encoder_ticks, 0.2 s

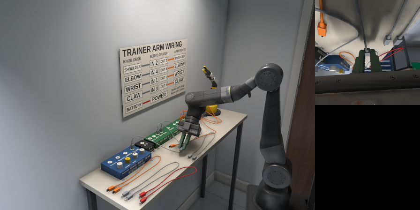R joints 9 19 88 44 74 78, 494 36 863, 16 65 -74, -98 19 -5, 11. Torso joints 220. Base. Camera 247 1079 1463, 32 -89 -34, -94 -33 -1
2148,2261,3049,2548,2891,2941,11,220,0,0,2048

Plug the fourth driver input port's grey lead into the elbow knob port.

2104,2253,2999,2476,2897,2953,0,220,0,0,2048
